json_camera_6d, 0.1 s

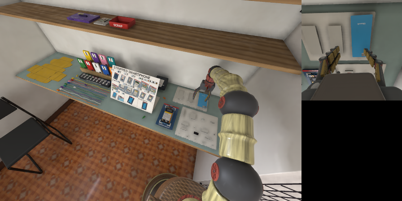R 423 -21 954, -1 61 80, 93 29 -21, 86. Camera 1613, 0 -61 -79
{"arm": {"position": [0.423, -0.021, 0.954], "rotation": [0.361, -0.739, 0.569, 0.932, 0.294, -0.210], "gripper": 0.086}}

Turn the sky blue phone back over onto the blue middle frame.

{"arm": {"position": [0.458, -0.030, 0.963], "rotation": [0.361, -0.744, 0.562, 0.932, 0.291, -0.214], "gripper": 0.088}}
